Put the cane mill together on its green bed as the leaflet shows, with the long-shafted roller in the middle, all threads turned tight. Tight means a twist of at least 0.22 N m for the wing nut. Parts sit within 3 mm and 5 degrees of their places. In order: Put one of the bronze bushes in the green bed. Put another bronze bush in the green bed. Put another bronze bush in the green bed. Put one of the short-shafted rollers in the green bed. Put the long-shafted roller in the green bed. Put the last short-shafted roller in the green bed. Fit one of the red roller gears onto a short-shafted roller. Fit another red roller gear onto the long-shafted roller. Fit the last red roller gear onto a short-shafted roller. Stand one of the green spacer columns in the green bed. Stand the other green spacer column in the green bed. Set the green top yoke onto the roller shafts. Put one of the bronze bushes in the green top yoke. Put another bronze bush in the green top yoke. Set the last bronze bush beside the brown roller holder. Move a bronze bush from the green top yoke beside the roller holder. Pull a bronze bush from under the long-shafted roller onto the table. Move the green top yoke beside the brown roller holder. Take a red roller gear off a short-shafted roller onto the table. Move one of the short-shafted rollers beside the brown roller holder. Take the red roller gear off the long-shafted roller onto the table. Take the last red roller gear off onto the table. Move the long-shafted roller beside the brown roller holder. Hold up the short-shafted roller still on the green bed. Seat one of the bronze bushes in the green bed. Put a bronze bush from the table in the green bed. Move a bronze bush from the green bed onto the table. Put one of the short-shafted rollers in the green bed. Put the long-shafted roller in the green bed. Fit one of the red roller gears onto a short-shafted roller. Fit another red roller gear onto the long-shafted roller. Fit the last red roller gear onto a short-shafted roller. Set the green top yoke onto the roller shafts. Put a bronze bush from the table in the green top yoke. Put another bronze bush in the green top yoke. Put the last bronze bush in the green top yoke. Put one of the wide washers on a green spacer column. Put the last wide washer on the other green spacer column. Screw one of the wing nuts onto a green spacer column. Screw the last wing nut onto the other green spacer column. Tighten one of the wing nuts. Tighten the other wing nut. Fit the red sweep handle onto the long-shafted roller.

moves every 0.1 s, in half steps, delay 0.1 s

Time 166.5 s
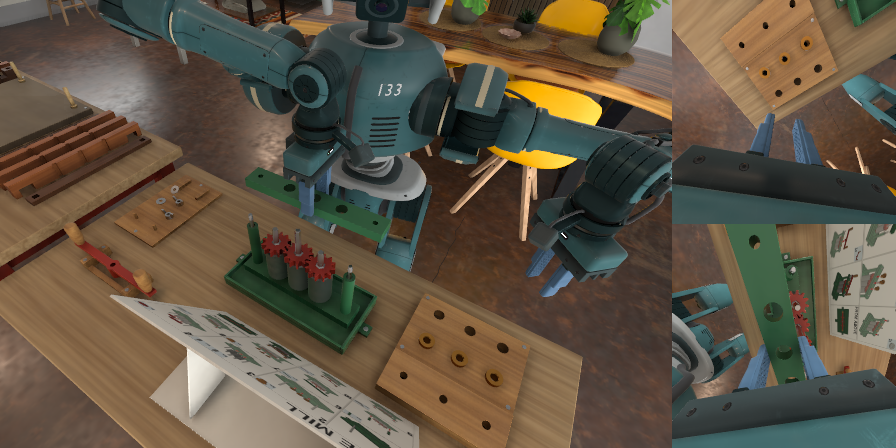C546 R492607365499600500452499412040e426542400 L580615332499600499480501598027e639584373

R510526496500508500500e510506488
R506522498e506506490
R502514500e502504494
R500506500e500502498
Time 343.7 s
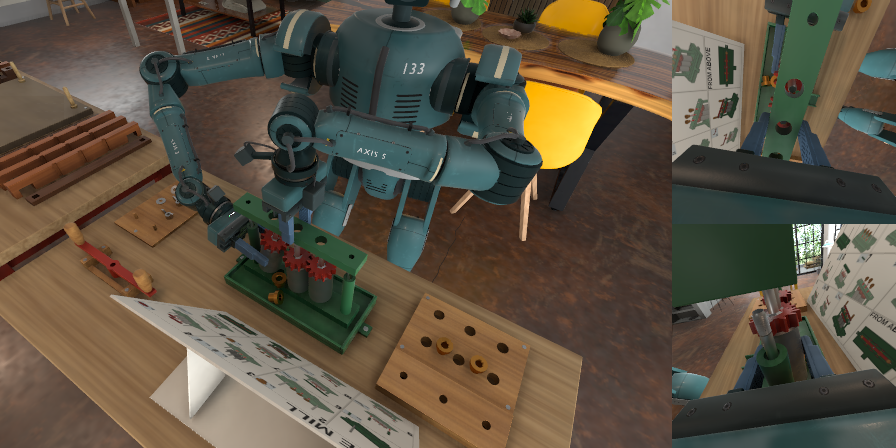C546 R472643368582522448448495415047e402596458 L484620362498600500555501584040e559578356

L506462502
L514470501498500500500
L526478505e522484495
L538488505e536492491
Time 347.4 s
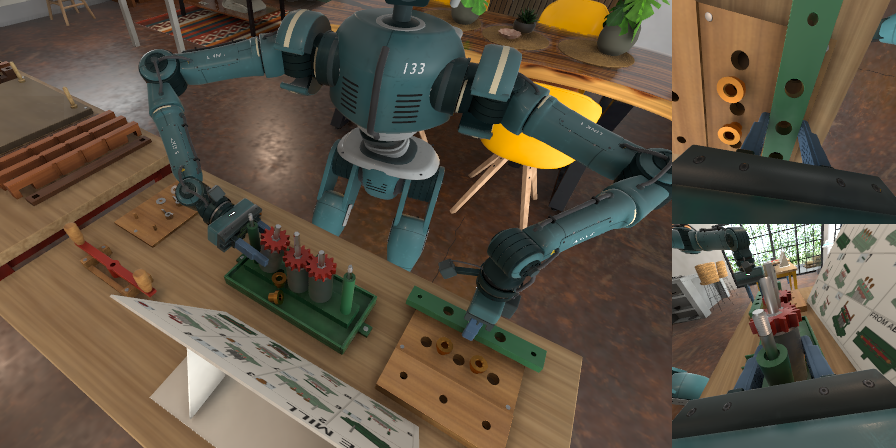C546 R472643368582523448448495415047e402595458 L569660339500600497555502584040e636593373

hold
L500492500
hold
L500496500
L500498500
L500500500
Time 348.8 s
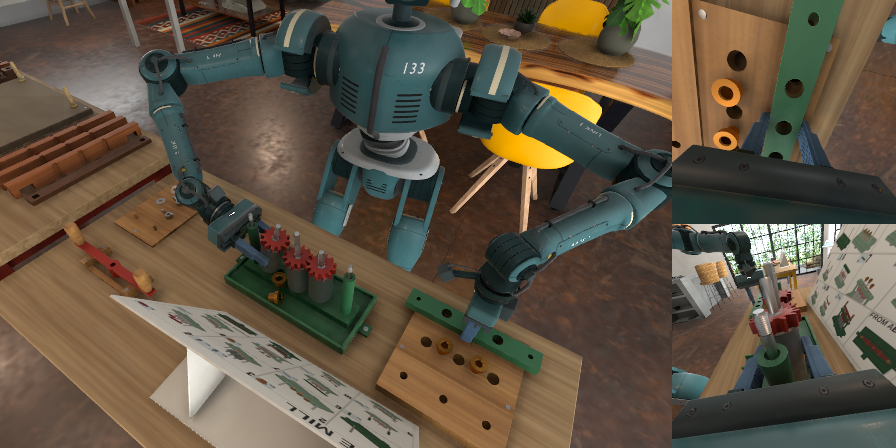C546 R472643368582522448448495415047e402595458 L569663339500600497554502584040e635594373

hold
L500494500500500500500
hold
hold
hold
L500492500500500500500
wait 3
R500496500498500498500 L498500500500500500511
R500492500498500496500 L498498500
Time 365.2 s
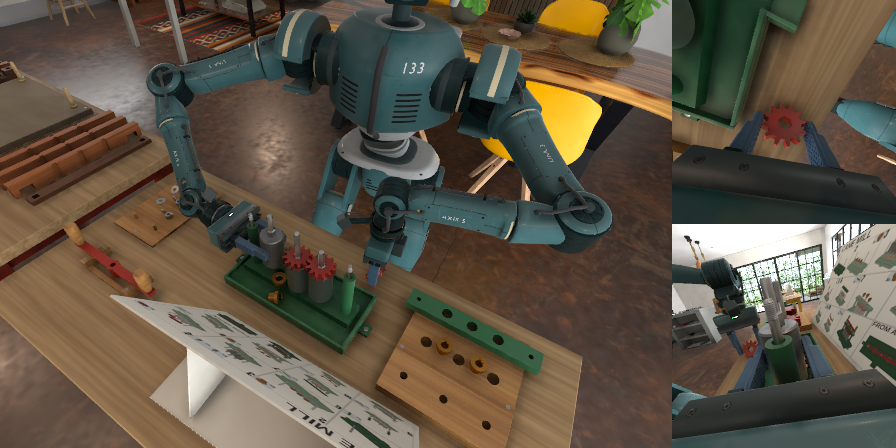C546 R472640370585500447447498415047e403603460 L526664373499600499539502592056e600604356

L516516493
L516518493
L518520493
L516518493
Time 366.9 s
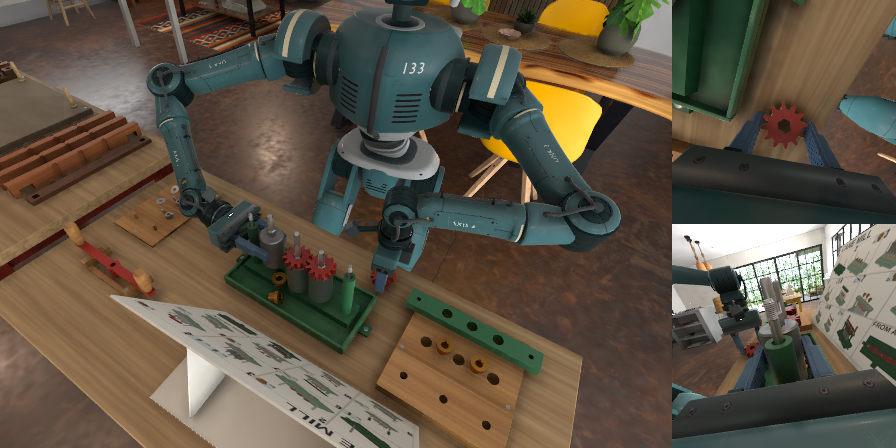C546 R472640370585500447447498415047e403603460 L530668371499600499540501592056e604605357

L506516500
hold
hold
hold
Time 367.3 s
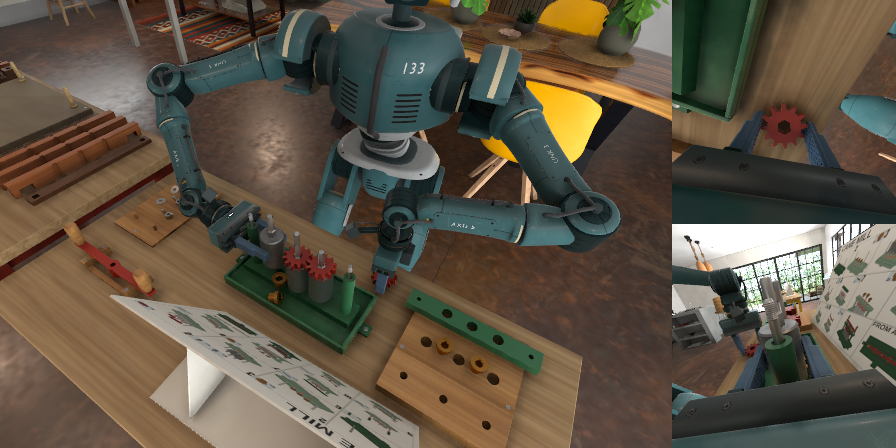C546 R472640370585500447447498415047e403603460 L530668371500600498540501592056e604605357

L504512500
L504514500
hold
L502514502
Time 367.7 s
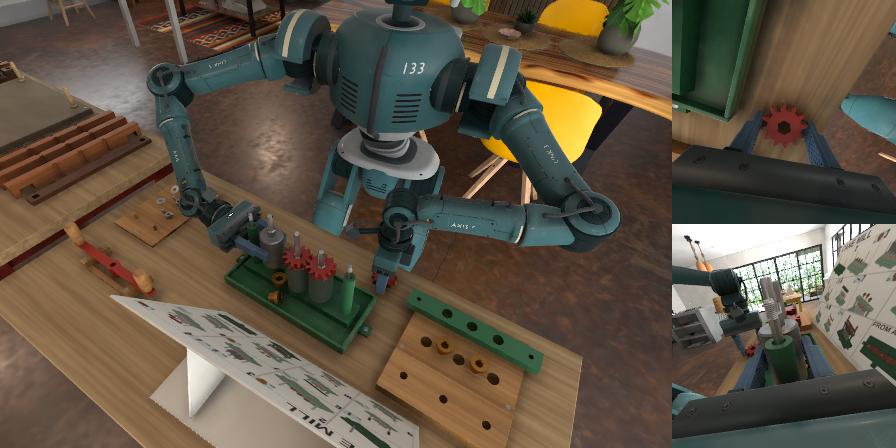C546 R473640370585500447447498415047e403603460 L531669371500600499539501592056e604605358

hold
hold
L500498500500500500500
hold
hold
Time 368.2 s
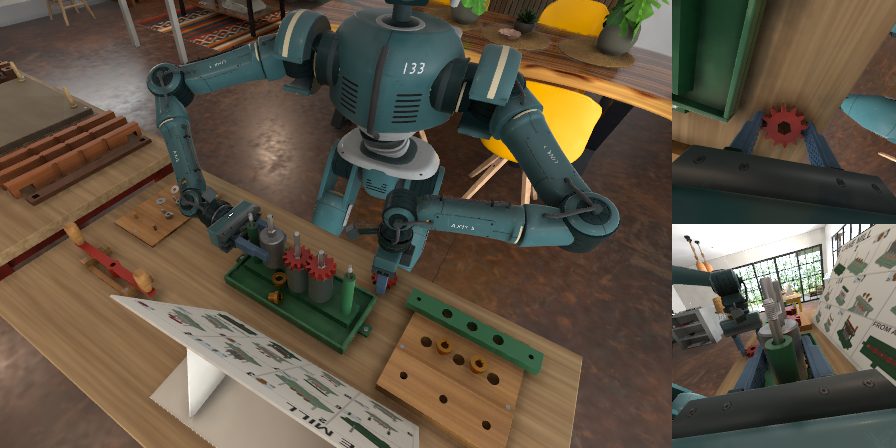C546 R472641370585500447447499415047e403603460 L531669371500600499539501592056e604605358

hold
hold
L500500500500500500512
hold
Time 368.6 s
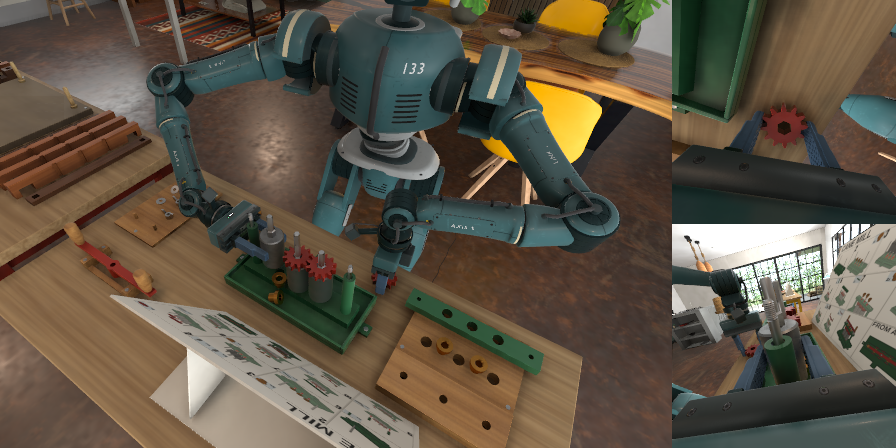C546 R472640369585500447447499415047e403603460 L531669371500600499539501592056e604605357

hold
hold
L502498500
L502492502498500498500
L500484502
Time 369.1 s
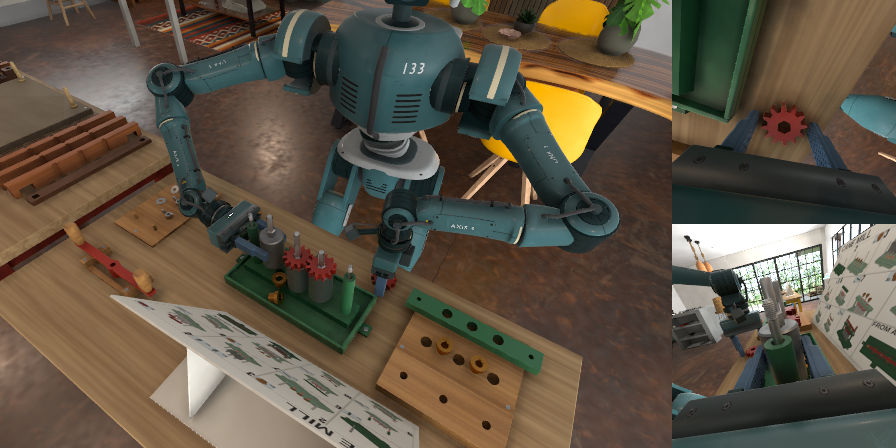C546 R472640369585500447447499415047e403603460 L531669371501600499539501592068e604605357

L496472504
L490462508500498500500
L479454515500496500500
L463448519500494500500
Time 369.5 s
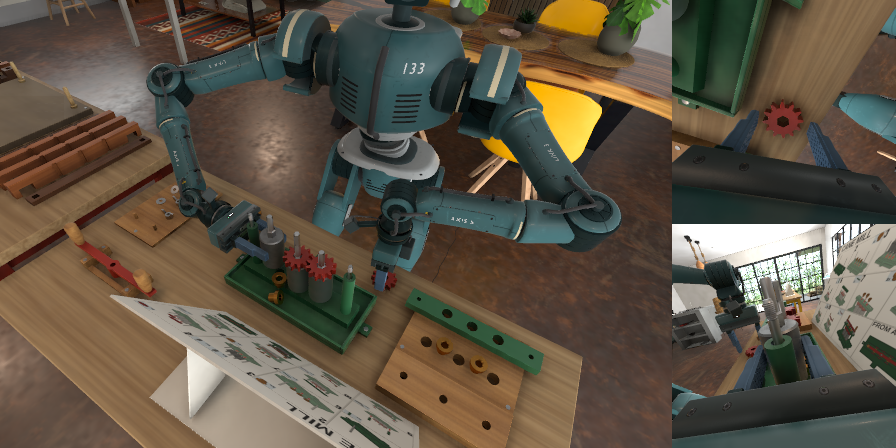C546 R472640369585501447447499415047e403603460 L530663372501600498539502592068e603603356

L449440522500492500500
L441432522500492500464
L435430520500492500500
L433430516502492500500
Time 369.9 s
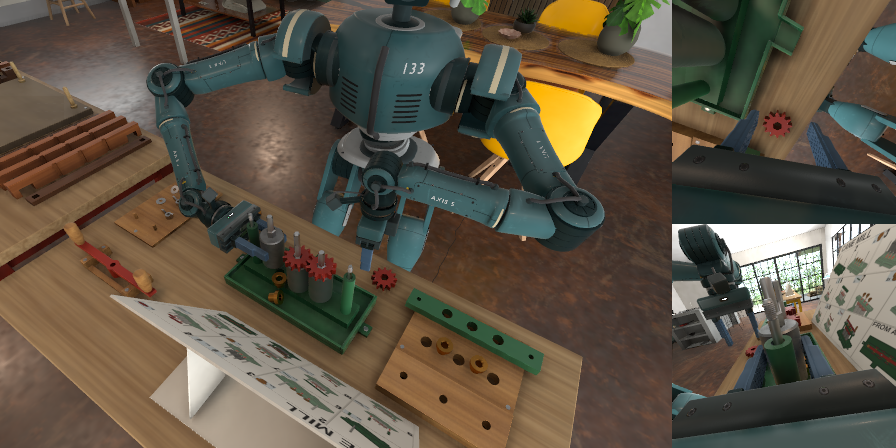C546 R472641369585500447447499415047e403603460 L518648377501600498533502594061e586597353

L432432512502492500500
L432432508500492500500
L432434506500492500500e434448504
Re500500500 L432436502500490502500e438430510
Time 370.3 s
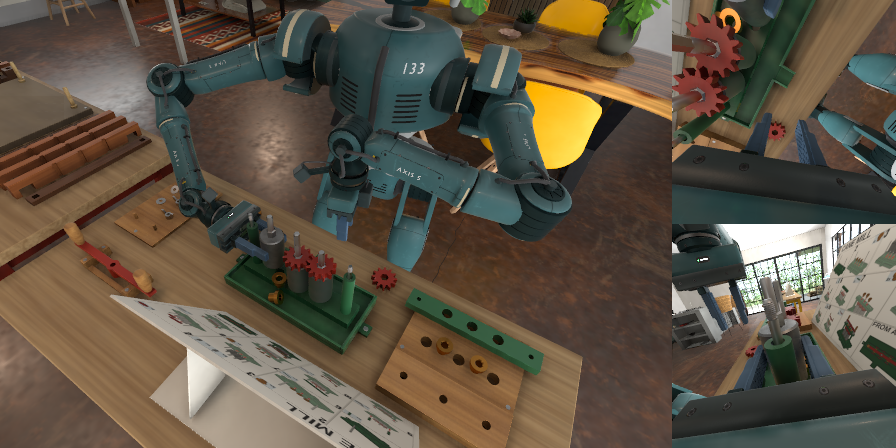C546 R472641369585501447447499415047e403603460 L503634379502600499527501596032e570588353

L434442498498492502500e442438514
L438446496500492500500
L440452492500492500500
L444460488500492502500
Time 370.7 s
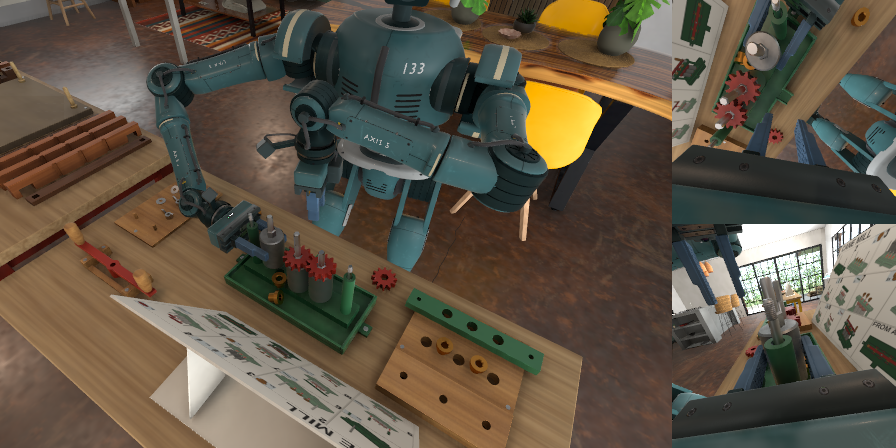C546 R472641369585500447447499415047e403603460 L490623379502600499522501598032e560579356

L448468488500494502500
L452474488500494502500
L455482486498494500500
L461490483498494500500
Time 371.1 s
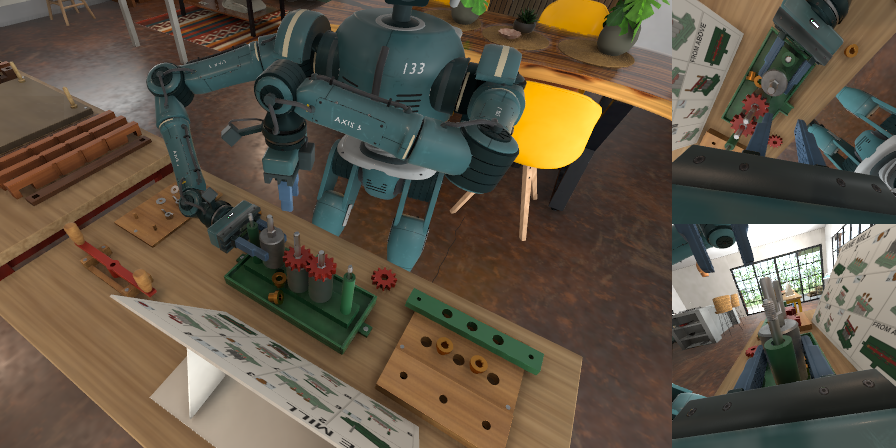C546 R472640369585500447447499415047e403603460 L478615376502600499516501599032e550575360

L467502485
L476512487500496502500
L484520491
L490522492
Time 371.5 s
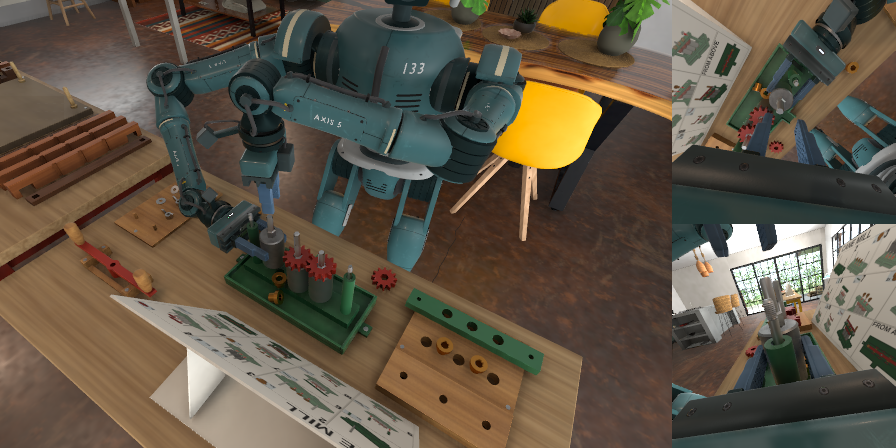C546 R472641369585500447447499415047e403603460 L471615373502600499513501599032e544575364

L496516496
L498510500
hold
hold
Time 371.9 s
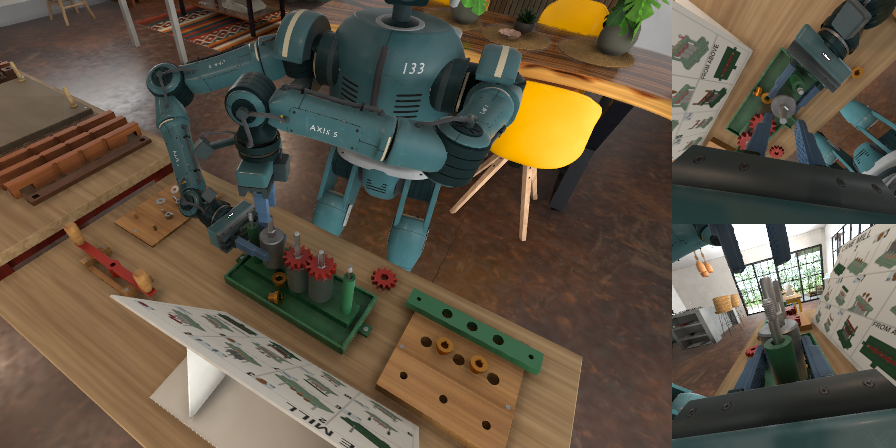C546 R472641369585500447447499415047e403603460 L470619372501600499512501599032e543577364

hold
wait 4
L502508500500498502500
L504518498
L504528498500500502500
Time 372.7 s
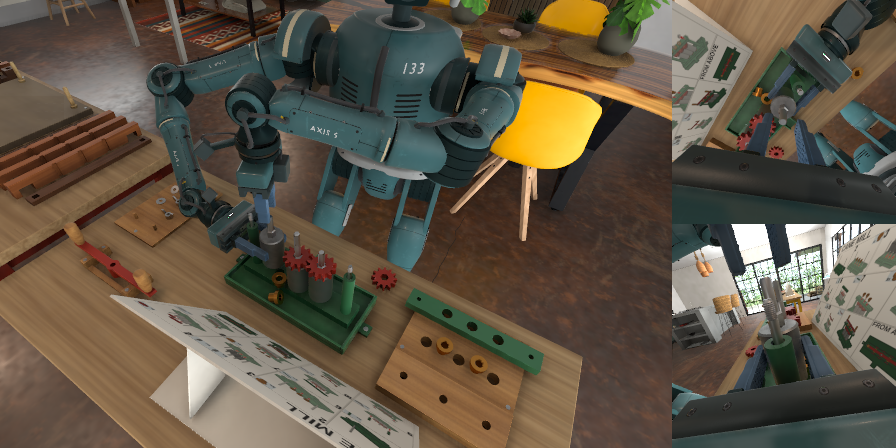C546 R472641370585500447447499415047e403603460 L470620372501600499512501599032e543577364

L502534500
L502538500
L502536500
L500530502
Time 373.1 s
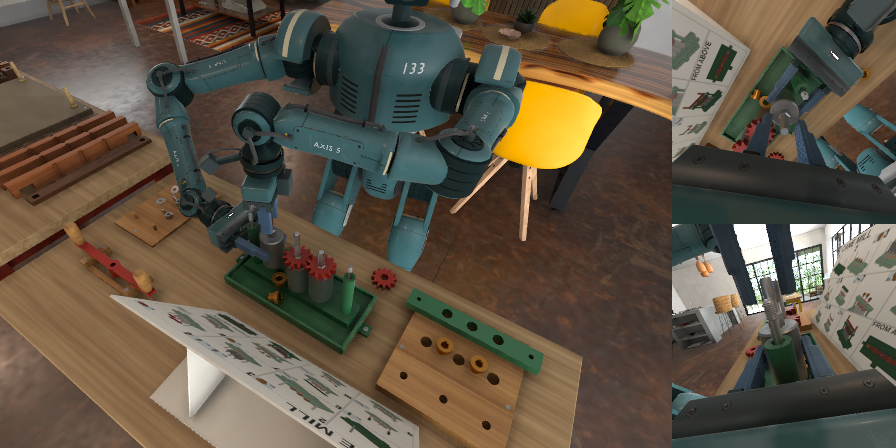C546 R472641370585500447447499415047e403603460 L470627371500600499512501599032e545581362

L500524502e504508498
L500516502e502502500
L500510500
hold
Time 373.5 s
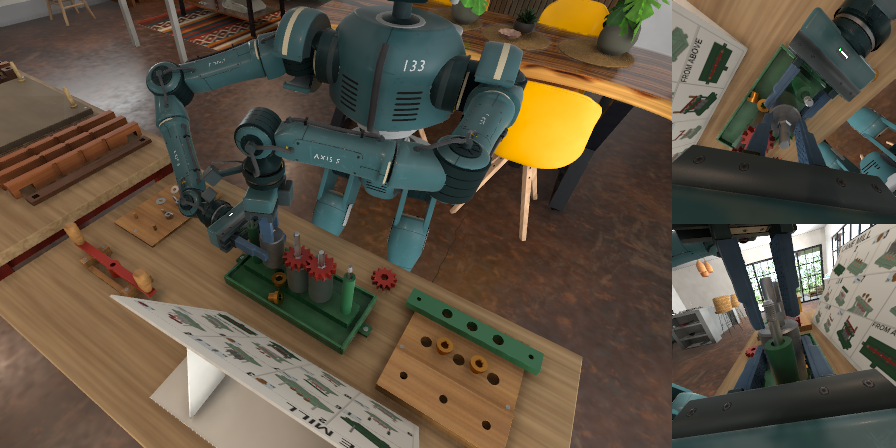C546 R472640369585500447447498415047e403603460 L470632371500600499512501599032e545583362

hold
L502498502
L502500502500500500468
hold
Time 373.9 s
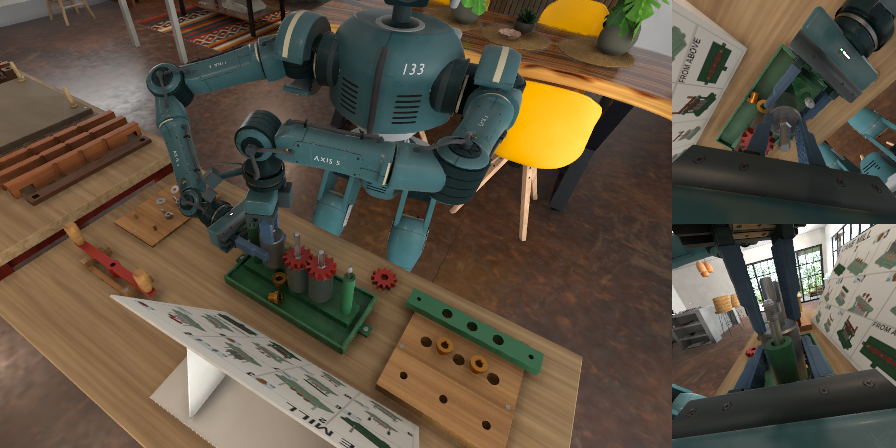C546 R472640370585500447447499415047e403604460 L470633371500600499512501599031e545584362

hold
hold
hold
hold
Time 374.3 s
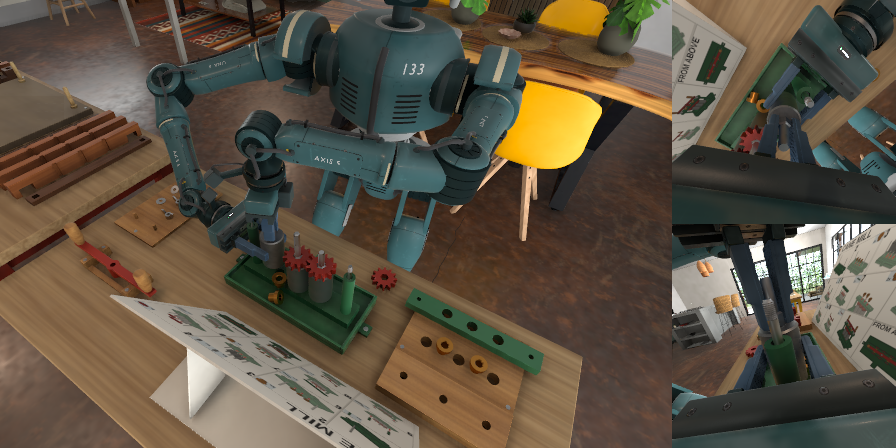C546 R472641370585500447447499415047e403603460 L470633371500600499512501599016e545584362

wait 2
L500498500
R500498500500500500523 L500496500
L500494500
R500502502500502500500
L498488502
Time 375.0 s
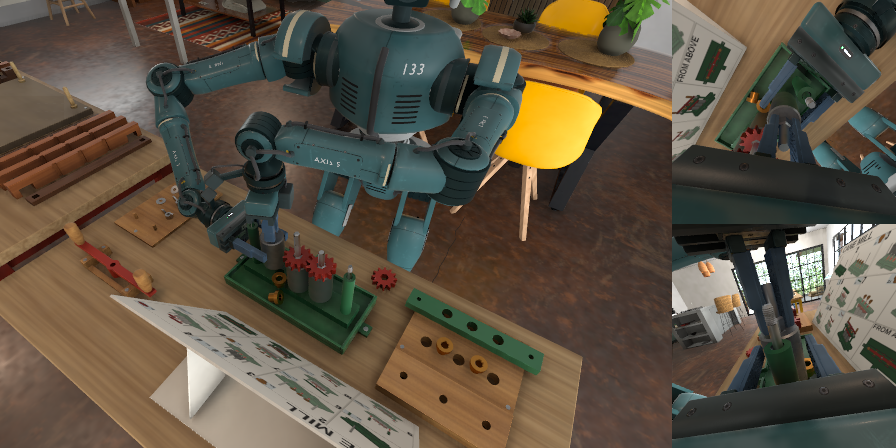C546 R473640369585500448448498415062e403603460 L470633371500600499512501599016e545584362

L500486502
hold
R500500500
R500500500 L500492500
hold
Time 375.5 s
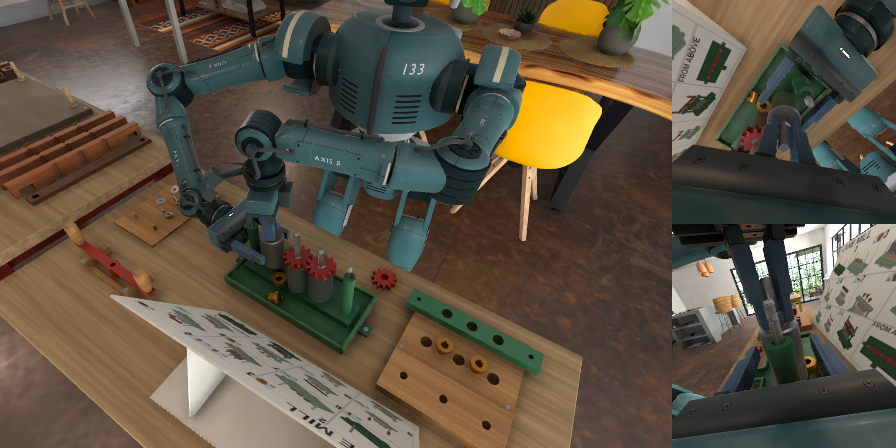C546 R472640369585500447447499415070e403604460 L470633371500600499512501599016e545584362

hold
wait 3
R490500508
R477500517
R455498530
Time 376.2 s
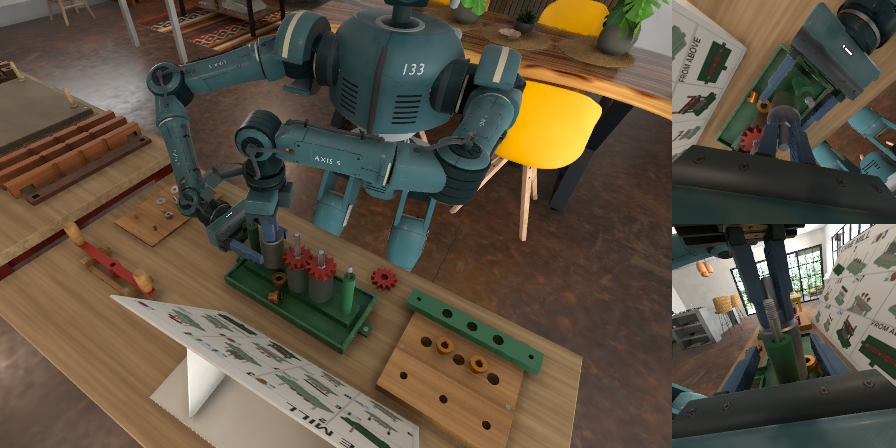C546 R470641371585500447447499415070e403603462 L470633371500600499512501599016e545584362

R439498538
R432496546502500504500
R434494548506500510500e492462550 L500490500
R449486542513498520500 L500480500
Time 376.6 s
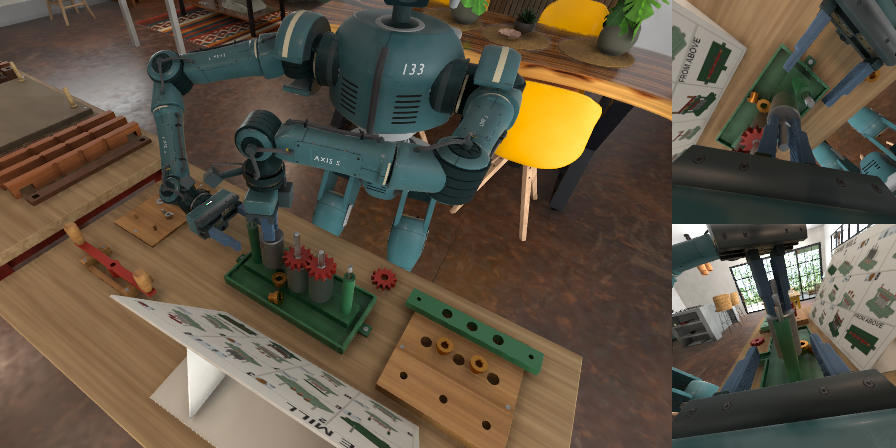C546 R458640379584503447447499415070e401600470 L470633371500600499512501599016e545584362

R463482535517498527500 L500468502
R473482531519498531500 L500452502
R477482531519498531500 L502434502
R479480531519500531500 L502420500
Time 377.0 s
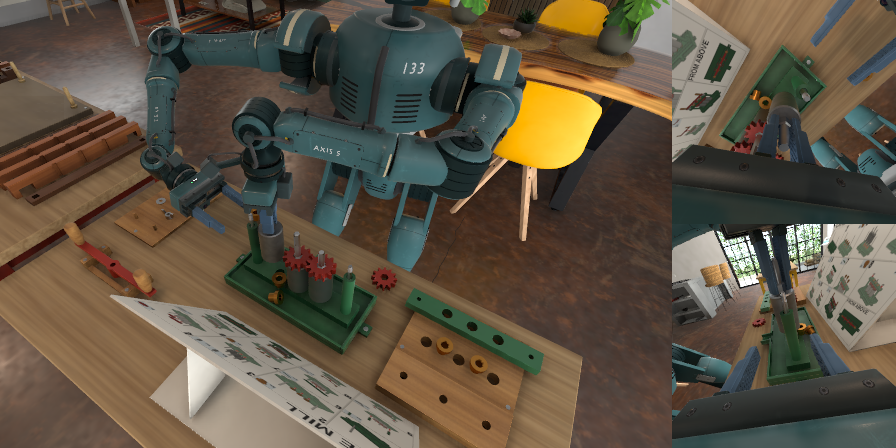C546 R450637387582527450448499415070e400590481 L470626371500600499512501599016e545581362

R479480531519500531500 L502416498
R479480531519500531500 L504420496
R479482531519500531500 L506424496e502458508
R481482531519500531500 L510428494e510448508
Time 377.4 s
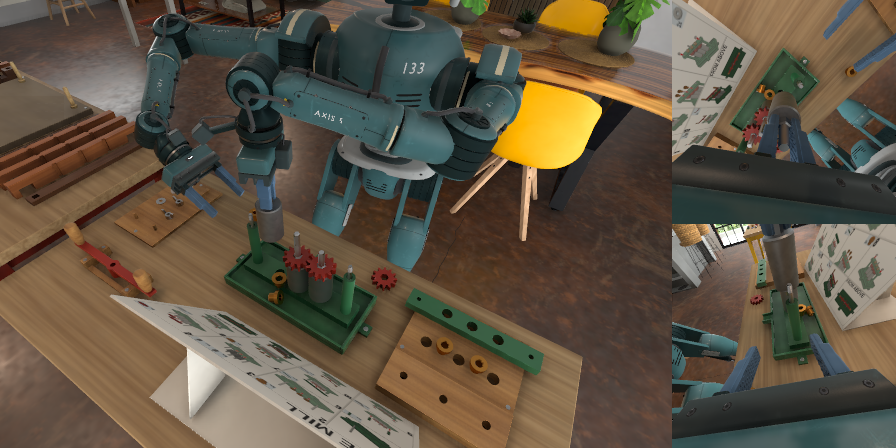C546 R445633393572552455448498415070e402586490 L471610371500600499512501599016e544573364

R483482531519500531500 L512432492e512442510
R487482528519500531500 L514438490e514448509
R487484526519500531500 L514442488e514450511
R487482526519500531500 L515446485e514458509
